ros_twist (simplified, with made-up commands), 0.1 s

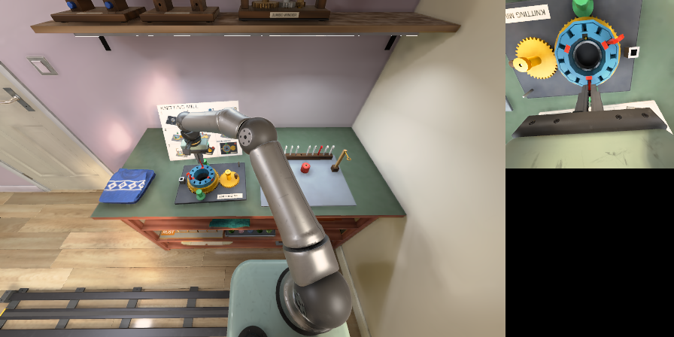R 569 406 116, 0 0 -100, -7 100 0, 4. Base. Head 0 50. Camera 9 150 724, 64 0 -77, 0 -100 0

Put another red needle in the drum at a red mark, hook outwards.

twist: {linear: {x: 0.000, y: 0.000, z: -0.004}, angular: {x: 0.00, y: 0.04, z: 0.00}}
gripper: {position: 0.019}
cmd_vel: {linear: {x: 0.000, y: 0.000}, angular: {z: 0.00}}
head: {pan: 0.00, tilt: 0.00}
